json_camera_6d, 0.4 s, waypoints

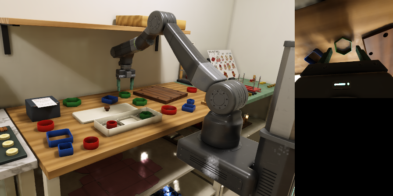R -137 -59 1348, -6 95 30, 83 -12 54, 77. Base. Camera 1270, 6 -95 -30
{"arm": {"position": [-0.137, -0.059, 1.348], "rotation": [-0.551, -0.283, 0.785, 0.832, -0.116, 0.542], "gripper": 0.077}, "base": [0.000, 0.000, 0.000]}

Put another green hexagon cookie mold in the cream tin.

{"arm": {"position": [-0.140, -0.033, 1.354], "rotation": [-0.550, -0.285, 0.785, 0.833, -0.116, 0.542], "gripper": 0.077}, "base": [0.000, 0.000, 0.000]}
